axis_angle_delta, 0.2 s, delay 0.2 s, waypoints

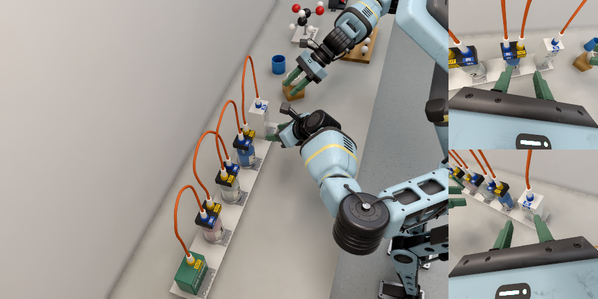R 596 -33 213, 57 53 -62, 67 -74 -2, 44. L 574 176 213, 72 -27 -64, -37 -93 -2, 44. Base. Camera 292 925 1103, 35 -55 -76, -91 -41 -12

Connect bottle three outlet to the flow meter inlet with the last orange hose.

right position: -1.1 -0.2 0.5; rotation: -0.86 0.49 -0.15 0.4
left position: -1.2 0.0 0.6; rotation: 0.37 0.92 0.12 0.5
base: 0.1 0.0 0.0
